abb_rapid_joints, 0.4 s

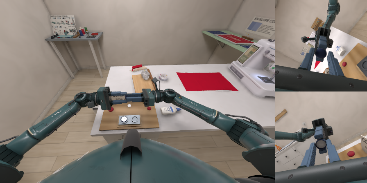R joints 39 37 -59 99 -38 40 -70, 418 26 202, -2 100 2, 94 2 -35, 28. L joints 27 43 -43 101 -43 52 -157, 417 47 203, 0 -100 1, -33 -1 -94, 34. Torso joints 388. Base. Camera 110 -4 557, 70 -3 -71, -5 -100 0
T_ROB_R: MoveAbsJ [38.7,37.4,-59.4,99.1,-37.9,40.5,-69.7], vmax, fine, tool0;
T_ROB_R: g_MoveTo 27.9;
T_ROB_L: MoveAbsJ [27.0,42.7,-42.6,101.0,-42.7,51.5,-157.2], vmax, fine, tool0;
T_ROB_L: g_MoveTo 34.1;
Set_torso [387.9];
Set_base [0.0,0.0,0.0];

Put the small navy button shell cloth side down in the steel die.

T_ROB_R: MoveAbsJ [38.7,37.4,-59.4,99.2,-38.0,40.4,-69.6], vmax, fine, tool0;
T_ROB_R: g_MoveTo 24.0;
T_ROB_L: MoveAbsJ [26.8,43.1,-42.3,100.9,-42.3,52.0,-157.4], vmax, fine, tool0;
T_ROB_L: g_MoveTo 38.0;
Set_base [0.1,-0.1,0.0];
